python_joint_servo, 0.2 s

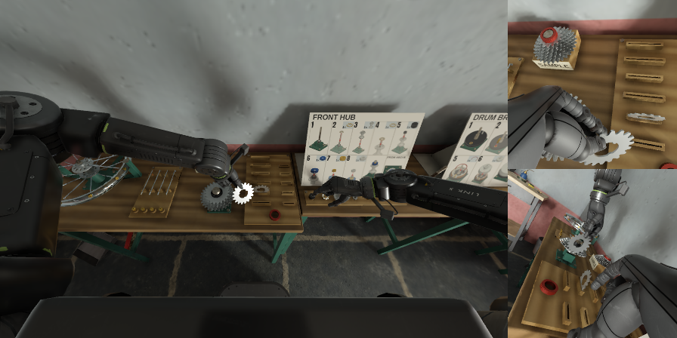R joints 88 79 -122 111 -21 35 85, 392 -227 976, 0 42 -91, 34 85 40, 36, tips 13 6 104, 13 73 105, 5 37 63, -8 34 56, -18 33 50. L joints 99 34 -118 121 67 -61 140, 434 48 995, -18 -51 -84, -71 -52 47, 0, tips 12 -33 104, 20 -42 105, 6 -43 105, -8 -35 48, -18 -34 43. Torso joints 813. Base. Head 0 52. Camera 129 -1 1476, 61 0 -79, 0 -100 0
right.servo_j([1.535, 1.377, -2.129, 1.931, -0.359, 0.608, 1.485])
right.gripper.move(0.036)
right.move_thumb(0.013, 0.006, 0.104)
right.move_index(0.013, 0.073, 0.105)
right.move_middle(0.005, 0.037, 0.063)
right.move_ring(-0.008, 0.034, 0.056)
right.move_little(-0.018, 0.033, 0.050)
left.servo_j([1.734, 0.595, -2.054, 2.108, 1.162, -1.068, 2.444])
left.gripper.move(0.000)
left.move_thumb(0.012, -0.033, 0.104)
left.move_index(0.020, -0.042, 0.105)
left.move_middle(0.006, -0.043, 0.105)
left.move_ring(-0.008, -0.035, 0.048)
left.move_little(-0.018, -0.034, 0.043)
torso.move(0.813)
base.move(0.000, 0.000, 0.000)
head.move(0.002, 0.906)

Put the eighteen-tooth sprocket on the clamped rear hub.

right.servo_j([1.535, 1.377, -2.130, 1.931, -0.360, 0.608, 1.486])
left.servo_j([1.697, 0.769, -2.022, 2.142, 1.217, -0.971, 2.514])
left.move_thumb(0.014, -0.048, 0.098)
left.move_index(0.017, -0.034, 0.102)
left.move_middle(0.005, -0.036, 0.102)
